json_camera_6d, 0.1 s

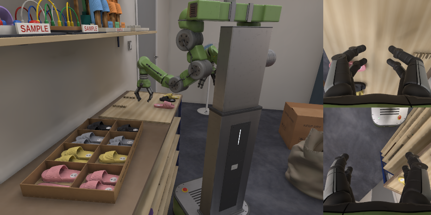R 360 -171 1616, -1 93 36, -92 13 -38, 126, tips 18 -74 147, 18 74 147, -18 74 147, -18 -74 147. L -124 -59 1482, -2 94 35, -98 -8 16, 51, tips 18 33 146, 18 -34 146, -18 -33 146, -18 33 146. Base. Camera 575, 1 -93 -36
{"right": {"position": [0.360, -0.171, 1.616], "rotation": [0.401, 0.329, -0.855, -0.916, 0.134, -0.378], "gripper": 0.126, "thumb": [0.018, -0.074, 0.147], "index": [0.018, 0.074, 0.147], "middle": [-0.018, 0.074, 0.147], "ring": [-0.018, -0.074, 0.147]}, "left": {"position": [-0.124, -0.059, 1.482], "rotation": [-0.177, 0.344, -0.922, -0.984, -0.077, 0.160], "gripper": 0.051, "thumb": [0.018, 0.033, 0.146], "index": [0.018, -0.034, 0.146], "middle": [-0.018, -0.033, 0.146], "ring": [-0.018, 0.033, 0.146]}, "base": [0.000, 0.000, 0.000]}

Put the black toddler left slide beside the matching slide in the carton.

{"right": {"position": [0.360, -0.171, 1.615], "rotation": [0.401, 0.330, -0.855, -0.916, 0.134, -0.378], "gripper": 0.126, "thumb": [0.018, -0.074, 0.147], "index": [0.018, 0.074, 0.147], "middle": [-0.018, 0.074, 0.147], "ring": [-0.018, -0.074, 0.147]}, "left": {"position": [-0.094, -0.080, 1.537], "rotation": [-0.192, 0.350, -0.917, -0.981, -0.082, 0.174], "gripper": 0.051, "thumb": [0.018, 0.033, 0.146], "index": [0.018, -0.033, 0.146], "middle": [-0.018, -0.034, 0.146], "ring": [-0.018, 0.034, 0.146]}, "base": [0.000, 0.000, 0.000]}
